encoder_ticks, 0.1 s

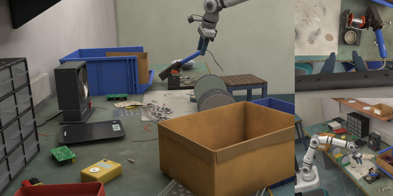R joints 21 19 87 -6 53 -49, 625 -238 960, 31 -21 -93, 45 -82 34, 42. Torso joints 295. Camera 250 1390 1201, 36 -89 -27, -93 -36 -5
2289,2262,3039,1979,2646,1493,42,295

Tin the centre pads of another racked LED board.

2338,2303,2990,2001,2600,1406,42,296
